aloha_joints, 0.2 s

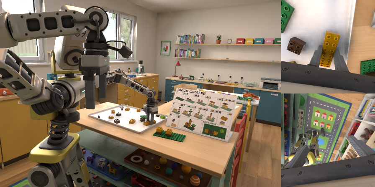R joints 18 134 4 107 139 -99 15, 279 -373 383, 0 0 -100, 0 -100 0, 110. L joints 100 67 -121 88 -85 68 60, 441 425 23, 0 0 -100, 67 -74 0, 31. Torso joints 452. Base. Camera 423 -883 514, -4 98 -21, 100 5 4
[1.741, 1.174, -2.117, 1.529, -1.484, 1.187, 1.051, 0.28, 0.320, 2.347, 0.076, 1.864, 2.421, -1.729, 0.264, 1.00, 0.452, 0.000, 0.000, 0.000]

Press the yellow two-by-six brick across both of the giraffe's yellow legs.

[1.740, 1.174, -2.116, 1.529, -1.485, 1.187, 1.051, 0.19, 0.320, 2.346, 0.076, 1.865, 2.421, -1.728, 0.264, 1.00, 0.452, 0.000, 0.000, 0.000]
